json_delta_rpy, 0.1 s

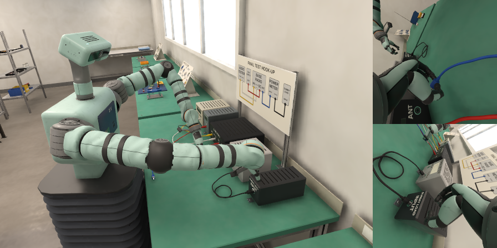R 665 -118 977, 35 5 -93, 0 100 5, 16, tips 14 20 91, 14 59 92, 5 37 62. L 459 200 895, 23 6 -97, -26 97 0, 4, tips 15 -27 90, 15 -48 91, 6 -38 52. Base. Camera 465 -870 1553, -6 91 -42, 100 4 -7

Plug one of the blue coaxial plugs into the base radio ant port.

{"left": {"position": {"x": 11.5, "y": 3.1, "z": -1.3}, "rotation": {"roll": 0.0, "pitch": 0.0, "yaw": -0.5}, "grip": 0.00}}
